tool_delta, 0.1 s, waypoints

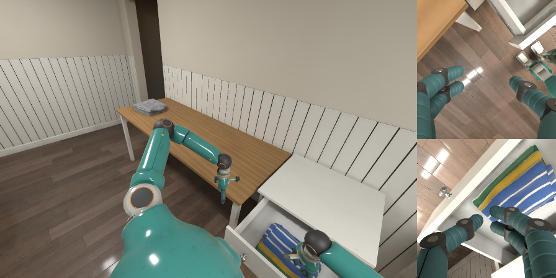R 395 759 318, 16 98 14, -7 -13 99, 8, tips 0 -13 145, 12 12 146, -12 12 146. L 107 726 625, 6 100 5, 1 5 -100, 59, tips 0 39 145, 12 -38 147, -12 -38 147. Base. Camera 1666, 2 52 85, 100 -5 0

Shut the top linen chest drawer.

R504496499499497493497t500503499i500499499m500498499 L500500500500500502499t500500500i500500500m500500500 B499501500
